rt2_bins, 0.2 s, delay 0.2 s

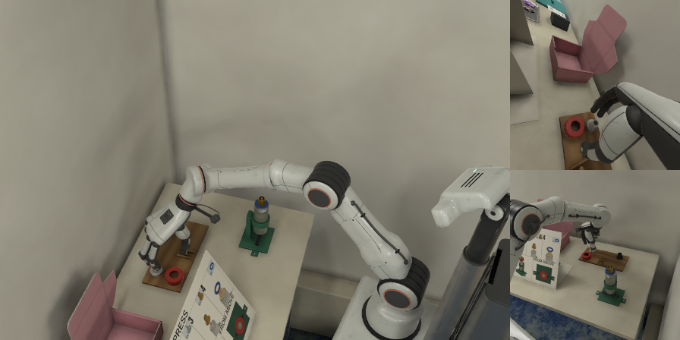R 742 131 94, 0 0 -100, 51 86 0, 72, tips 21 20 176, 33 113 178, 9 113 177, -14 57 94, -31 56 84. Base. Camera 24 1007 1593, 31 -63 -71, -88 -47 3

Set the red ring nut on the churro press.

0 119 133 115 127 127 130 120 128 128 128 128 128 128 128 128 128 128 128 128 128 128 128 128 128 128
